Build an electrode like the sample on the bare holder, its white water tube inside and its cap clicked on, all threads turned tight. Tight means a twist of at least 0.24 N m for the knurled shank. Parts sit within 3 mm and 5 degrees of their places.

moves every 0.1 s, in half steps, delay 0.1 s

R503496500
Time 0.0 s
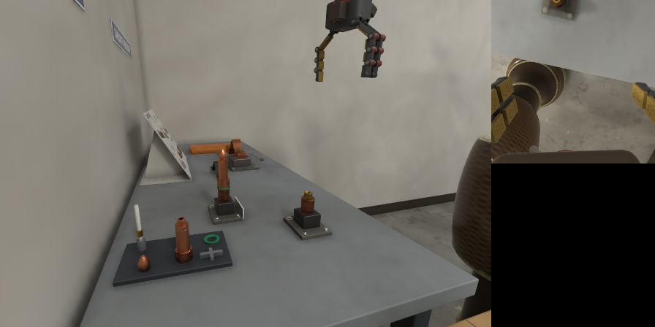C515 R556493410500600501445499584132e648377391

B503497500
B510488500
R500498500 B519477500
B528467500
B534460500
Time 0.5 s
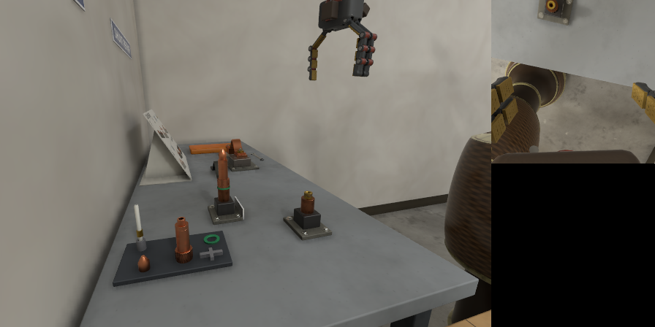C515 R549492411499600501445499584132e642377393

B536456500
B535458500
B531463500
B525471500
B515482500
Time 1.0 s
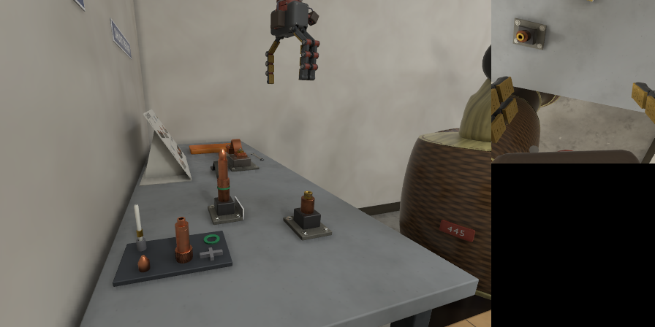C515 R522493420500600500445500584132e617377400

hold
hold
hold
hold
hold
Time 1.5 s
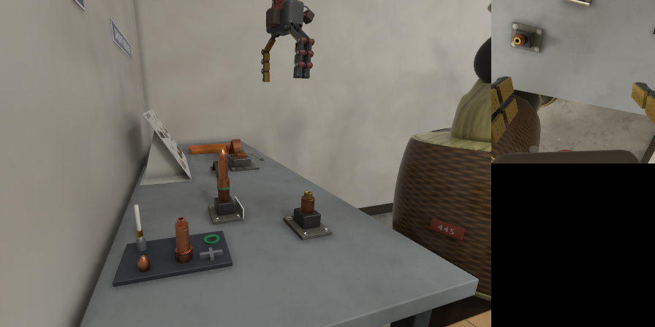C515 R520492421500600501445499584132e612377402

hold
hold
hold
R503504487500500500460
R498518475500498500460
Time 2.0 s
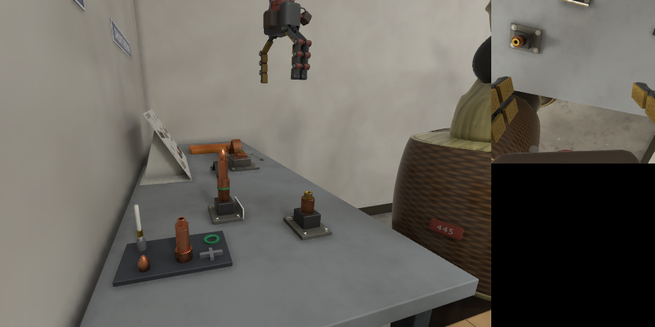C515 R519493421500600501445500584132e611377402

R492536455500496500460
R489548440500494500500
R488558426500492500500
R489564418499492501500
R485568417499492501500
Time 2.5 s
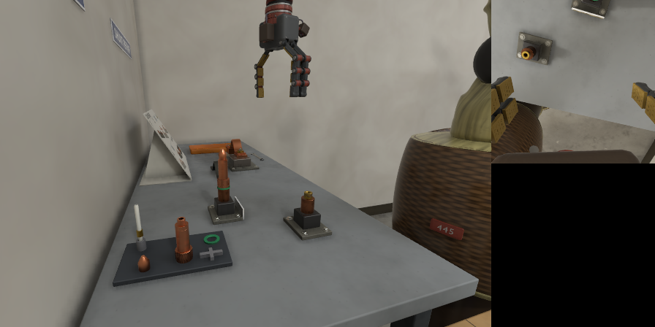C515 R515505407501600501441500581132e605380399

R481568419497490503500
R474570424497490503460
R466570427499490501460
R458570430499490501460
R451570435499490501460
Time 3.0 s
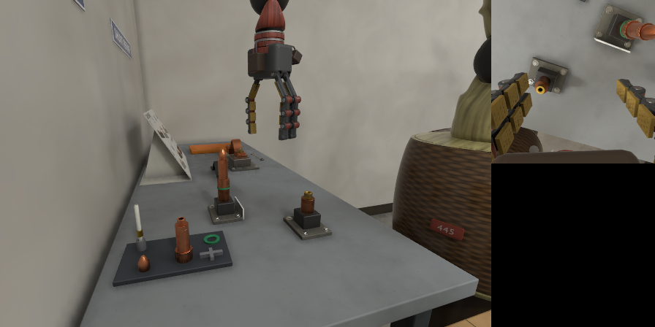C515 R508524386501600501435499576099e591388392

R444570442497490503460
R440568447497490503468
R435566453497490503500
R431564455499492501500
R435560459499492501500
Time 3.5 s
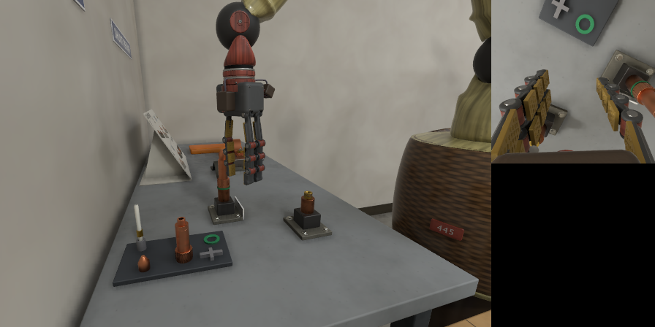C515 R492542372501600501428500570054e572402384

R442554462
R459538471499496504500
R473522482499496504500
R487506494
R497500500
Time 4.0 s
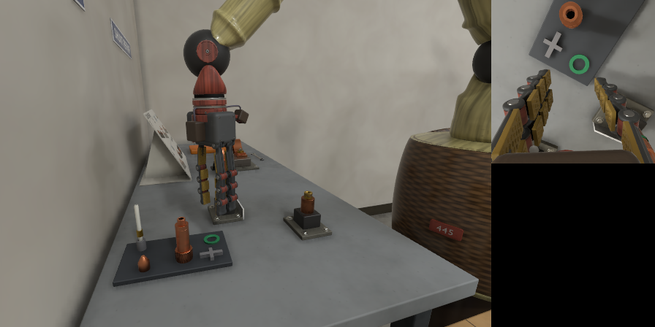C515 R480554365500600500425500566054e559416379

hold
hold
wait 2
R504494498
R504492498
hold
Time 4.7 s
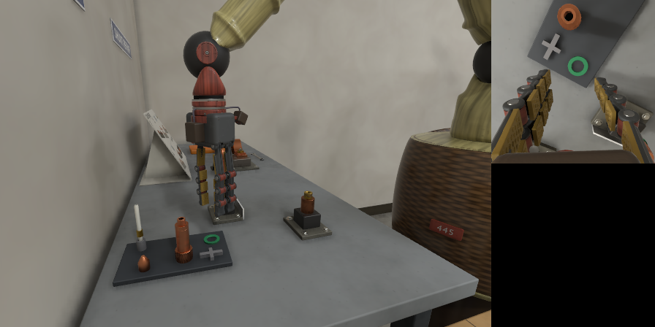C515 R479554365500600500425500566054e559417379

hold
hold
R501510501
R497526503
R495548503
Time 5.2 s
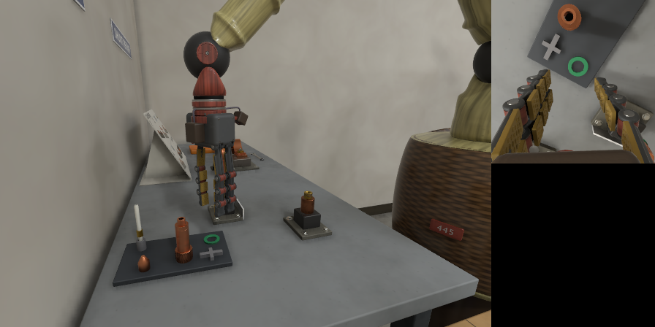C515 R479556365500600500425500566054e559417379

R492560503
R496566504
R497556503
R501542501
R503526500
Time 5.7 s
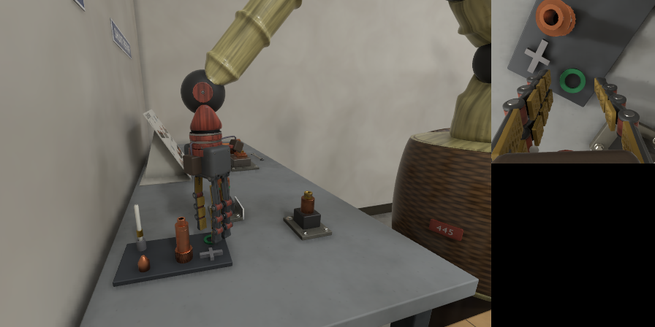C515 R477571366500600500425500566054e552428379

R504512501
hold
hold
hold
R503498500500502500469
hold
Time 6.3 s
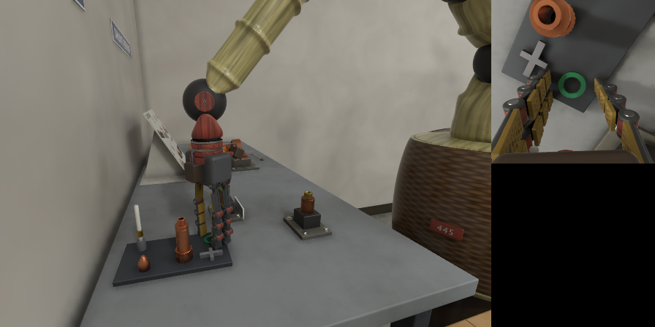C515 R477574366500600500425500566054e551430379

hold
hold
hold
hold
hold
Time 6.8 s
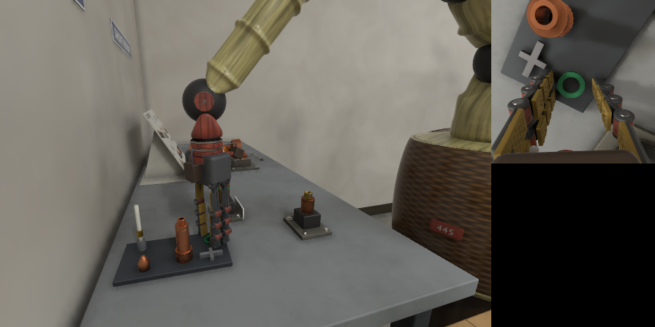C515 R477574366499600500426499567047e551430379

hold
hold
R504498498
R504496498
R506484500
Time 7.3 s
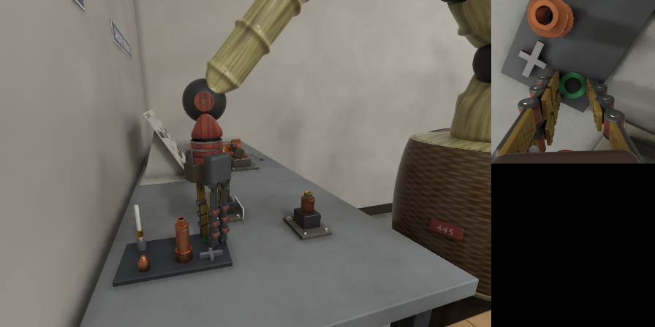C515 R477574366499600500426499567033e551430379

R510470501
R524452506
R548442513
R568438520
R582442525
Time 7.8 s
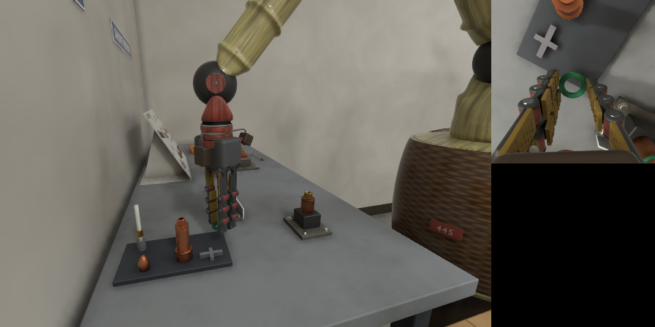C515 R483564368499600500426499567033e556422380

R589448526
R592452526
R595456525
R594456527
R595456528
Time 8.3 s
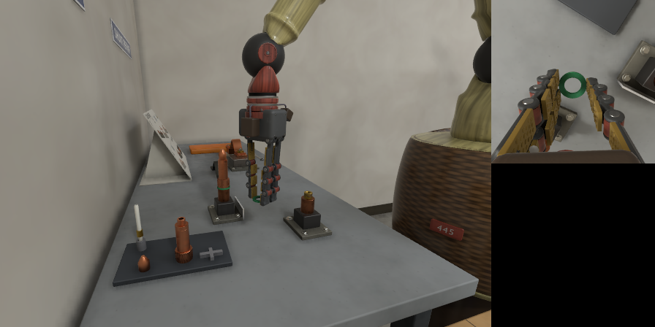C515 R507552374499600500426499567033e573404384

R594456527
R588462524
R575466521
R555474517
R538482512
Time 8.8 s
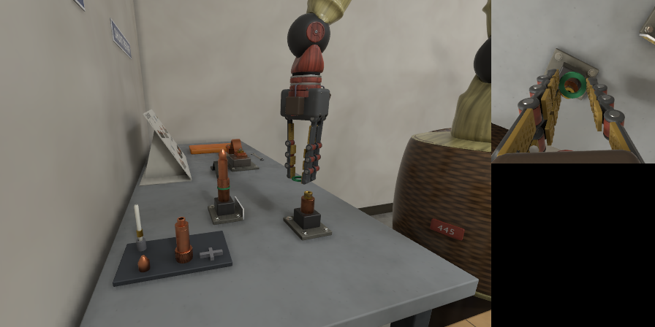C515 R528543380499600500426499567033e591391388

R519490506
R507494501
R503498500
hold
hold
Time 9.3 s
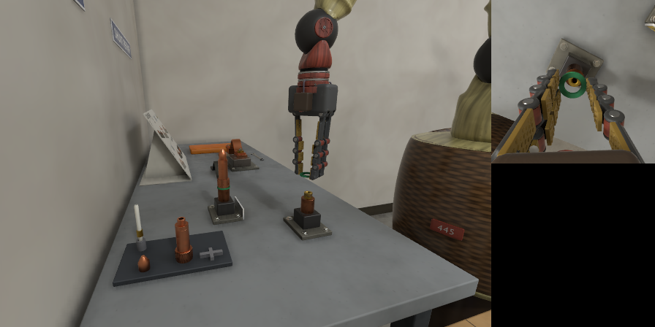C515 R531541381500600500426500567033e595389389

hold
R504496501
hold
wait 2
R504508504
R508518509
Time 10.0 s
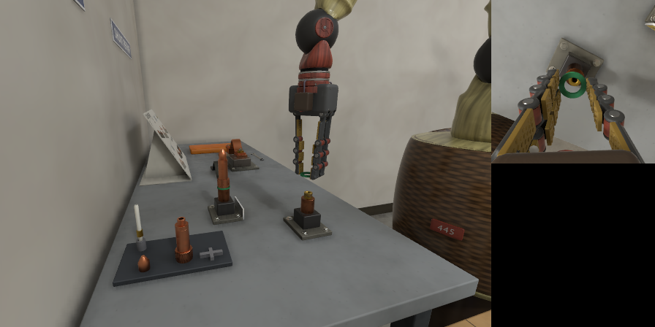C515 R532541381500600500426500567033e595389389

R509532514
R511540515
R508538509
R504526504
R504512501
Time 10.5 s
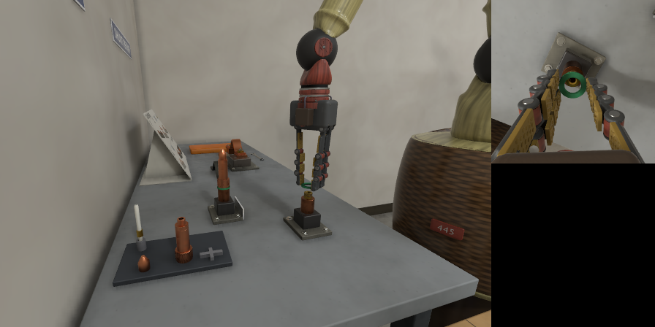C515 R533549384500600500426500567033e590393390

hold
hold
hold
hold
R501498499
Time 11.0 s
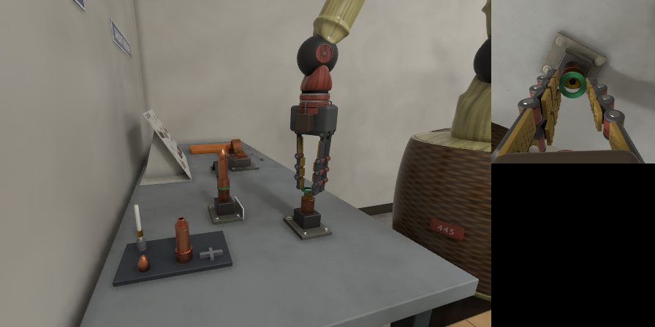C515 R534552384500600500426500567033e588394390

R501500499
R501502499
hold
R503500500
R503502500
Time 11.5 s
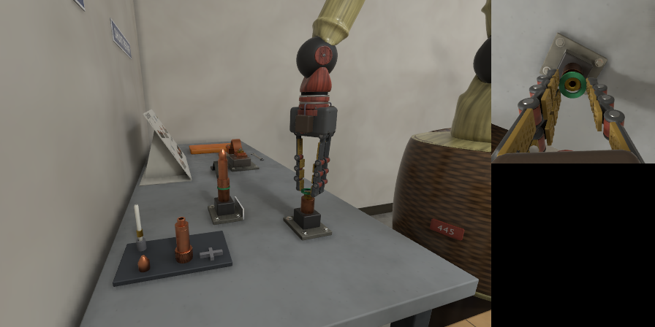C515 R533553384500600500426500567033e588394389

R503504500
R503506500
R503508500
R503508500
R503506500
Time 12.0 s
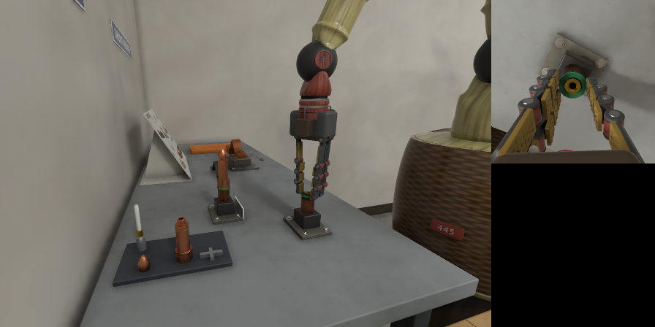C515 R533555384500600500426500567033e586395389

R503506500
hold
hold
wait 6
R501496501500500500513
hold
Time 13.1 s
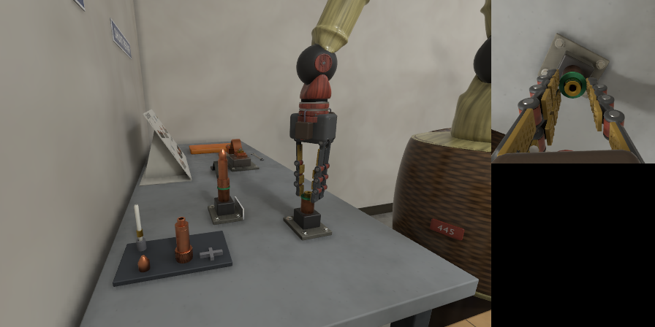C515 R533556384500600500426500567033e585396389

hold
hold
hold
hold
R503490500
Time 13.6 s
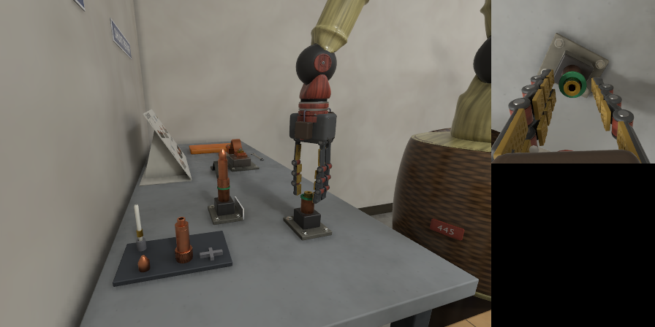C515 R533556384500600500426500567046e585396389

R503478500
R494460498
R478442491
R454436483
R428448476
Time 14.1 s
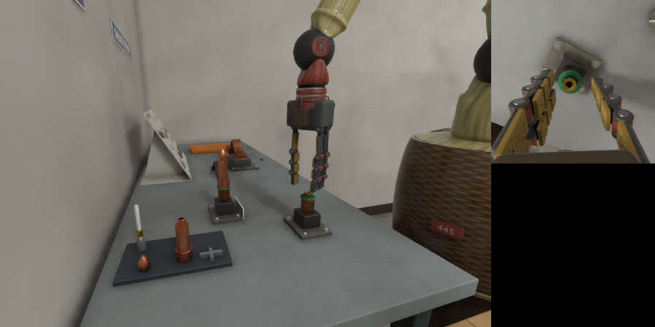C515 R530547383499600500426499567046e589393389

R409466473
R399480469
R399490469
R399496469
R402498469
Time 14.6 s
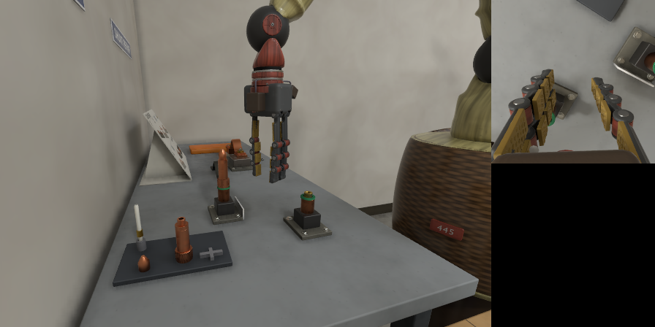C515 R505541376501600500426500567046e580397386

R402498469
R402500469
R399500469
R399500469
R400500468
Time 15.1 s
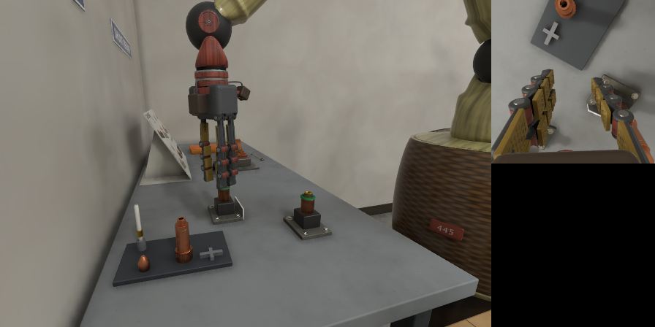C515 R478542368501600501426500567046e564410382

R400502468
R400502468
R406500470
R415500473
R429498477
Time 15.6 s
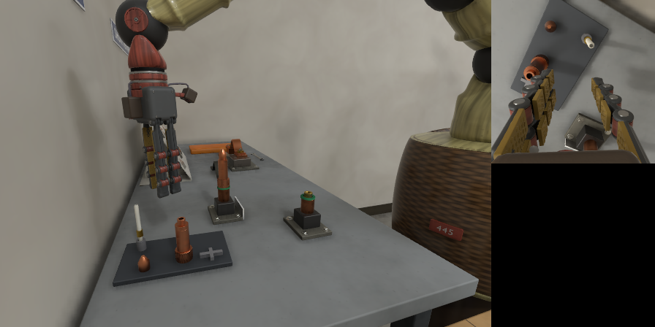C515 R451543360501600501426500567046e548430378

R449498485
R473496492
R493496496
hold
hold
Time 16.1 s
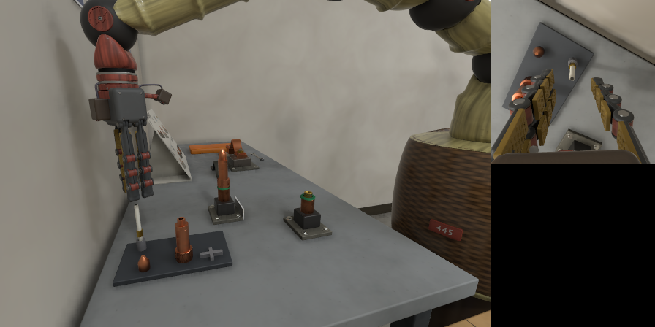C515 R441543357500600500426500567046e542444376

hold
R501512501500500500480
R501530501
R503556500
R503570500
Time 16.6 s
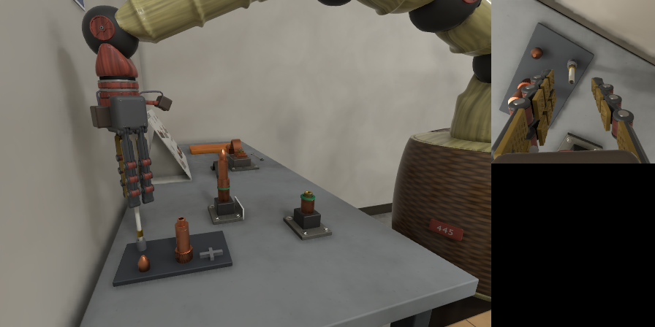C515 R441548358500600500426500567046e541447376

R506576500
R504566501
R504546501
R506528500
R506512500
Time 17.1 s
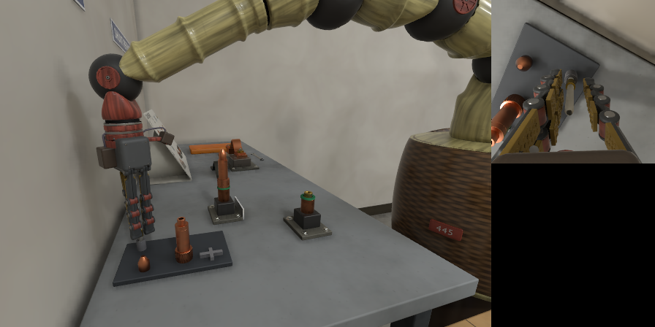C515 R441565358500600500426500567026e538457375

hold
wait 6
R506494500500500500481
hold
hold
hold
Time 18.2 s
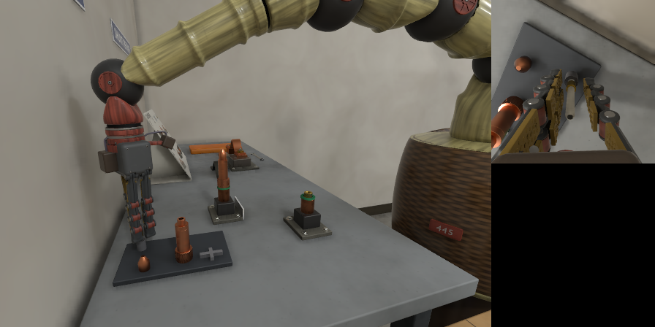C515 R441566358500600500426500567026e538458375

hold
hold
hold
hold
R504488498
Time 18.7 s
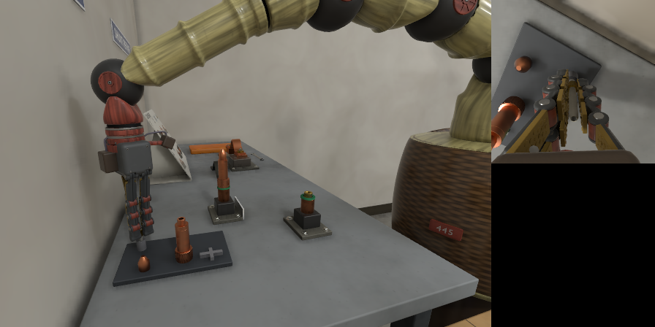C515 R441566358500600500426500567009e538458375

R504474498500500500497
R511452502
R526434507
R552428514
R579440522
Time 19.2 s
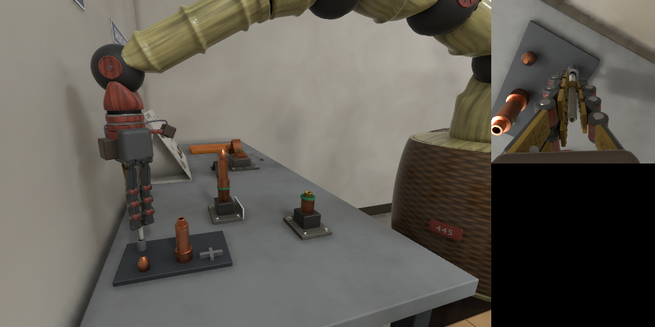C515 R443559358500600500426500567009e540450376

R598454528
R604466531
R607472530
R608476532
R609476530
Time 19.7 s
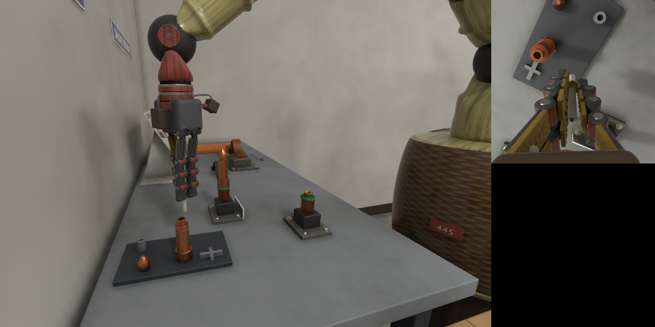C515 R464548364499600500426499567009e555422380

R609478530
R611478532
R611478532
R608478532
R608480532
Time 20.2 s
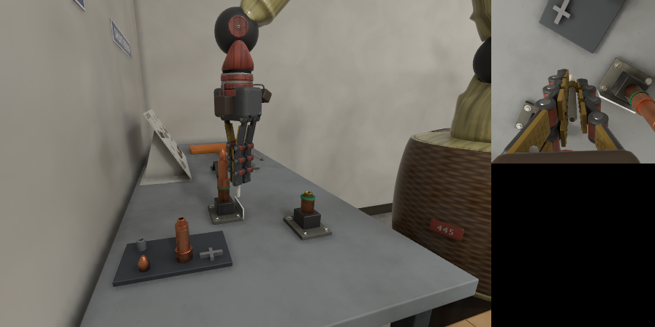C515 R495542373499600500426499567009e573403384

R609482530
R611484532
R607490530
R598498528
R576512522
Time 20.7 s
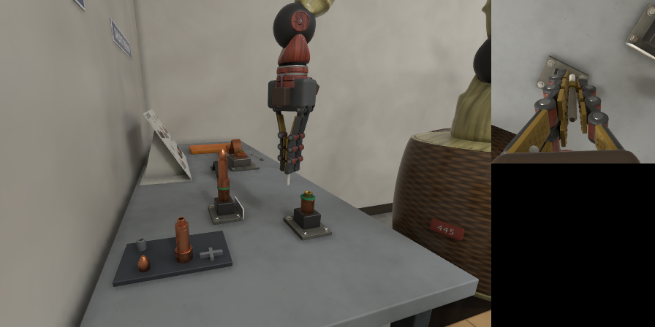C515 R523539381499600500426500567009e592391389

R545522513
R519524506
R504512501
hold
hold
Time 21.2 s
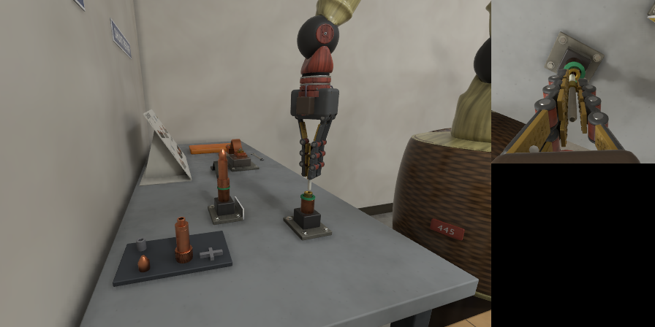C515 R533544384500600500426500567009e595390390

R506496500
hold
hold
R500500500
hold
